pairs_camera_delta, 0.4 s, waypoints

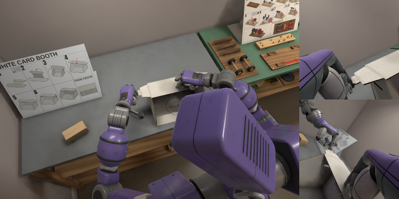R 136 -61 950, -44 29 85, -83 -49 -26, 0, tips 21 44 80, 17 49 125, 6 44 74, -10 40 66. L -63 -26 953, 28 2 96, 13 99 -6, 0, tips 21 -44 80, 18 -48 125, 6 -43 75, -10 -40 66. Base. Camera 960, -1 -49 -87

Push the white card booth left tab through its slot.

R: position x=-2 y=+4 z=+9 rotation rx=-0.5 ry=+0.9 rz=-0.4 thumb thumb_x=+0 thumb_y=+0 thumb_z=+0 index index_x=+2 index_y=-10 index_z=-4 middle middle_x=+0 middle_y=+0 middle_z=+0 ring ring_x=+0 ring_y=+0 ring_z=+0 | L: position x=+14 y=+1 z=+11 rotation rx=+0.0 ry=+3.4 rz=-1.3 thumb thumb_x=+0 thumb_y=+0 thumb_z=+0 index index_x=-1 index_y=+1 index_z=+0 middle middle_x=+0 middle_y=+0 middle_z=+0 ring ring_x=+0 ring_y=+0 ring_z=+0
